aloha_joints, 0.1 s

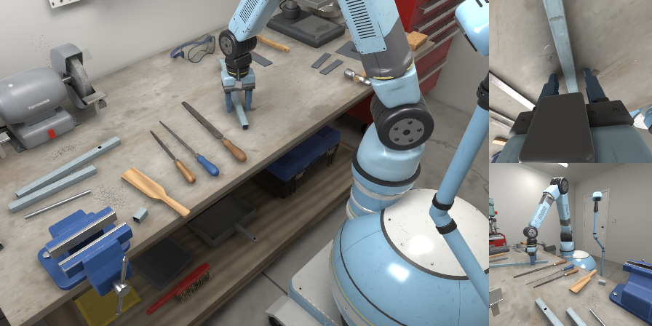R joints -42 23 -29 129 21 32 30, 615 140 16, 0 -1 -100, -54 -84 1, 51. Camera -179 901 793, 52 -52 -68, -70 -71 1
[-0.741, 0.406, -0.512, 2.252, 0.358, 0.564, 0.522, 0.55]

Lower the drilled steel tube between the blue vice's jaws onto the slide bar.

[-0.741, 0.404, -0.513, 2.252, 0.357, 0.565, 0.522, 0.12]
